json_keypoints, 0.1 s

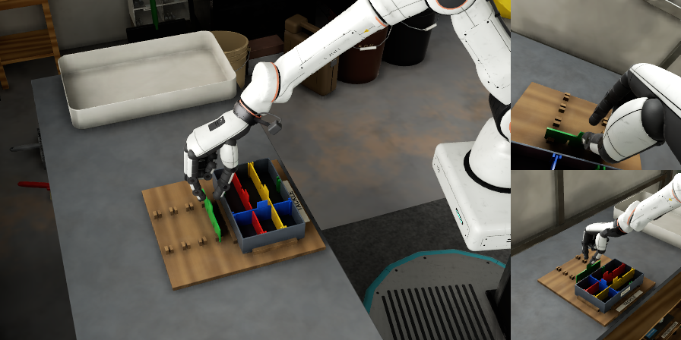R 744 4 104, 8 23 -97, 99 8 10, 3, tips 22 49 176, 22 85 178, 9 62 105, -14 57 94, -30 55 85. Base. Camera 745 1102 1175, -7 -73 -68, -100 9 0
{"arm": {"points": [734.8, -23.7, 220.7, 732.3, 3.1, 103.1, 755.5, 5.0, 105.4], "thumb": [21.5, 48.7, 176.3], "index": [22.4, 85.0, 178.1], "middle": [8.9, 61.8, 105.2], "ring": [-13.8, 56.6, 94.2], "little": [-30.1, 55.3, 84.5]}, "base": [0.0, 0.0, 0.000]}

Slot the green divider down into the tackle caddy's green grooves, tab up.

{"arm": {"points": [733.8, -23.3, 207.1, 731.3, 3.4, 89.6, 754.7, 5.3, 91.9], "thumb": [21.2, 48.1, 176.3], "index": [22.2, 85.2, 178.2], "middle": [8.7, 61.9, 105.2], "ring": [-13.9, 56.8, 93.7], "little": [-29.7, 55.3, 84.3]}, "base": [0.0, -0.2, 0.000]}
